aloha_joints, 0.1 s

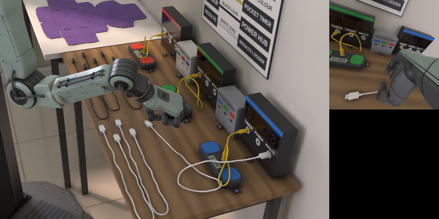R joints -5 4 115 26 -87 -11, 534 164 846, -12 26 -96, 89 46 1, 13, tips 22 34 129, 23 79 130, 7 52 90, -13 48 80. Torso joints 620. Base. Camera 1005 -902 1702, -34 75 -57, 90 43 4
[-0.087, 0.066, 2.000, 0.454, -1.514, -0.185, 0.11, 0.022, 0.034, 0.129, 0.023, 0.079, 0.130, 0.007, 0.052, 0.090, -0.013, 0.048, 0.080, 0.620, 0.000, 0.000, 0.000]

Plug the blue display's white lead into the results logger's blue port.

[-0.063, -0.002, 2.018, 0.552, -1.561, -0.349, 0.11, 0.022, 0.034, 0.129, 0.023, 0.079, 0.130, 0.008, 0.052, 0.089, -0.013, 0.048, 0.080, 0.620, 0.000, 0.000, 0.000]
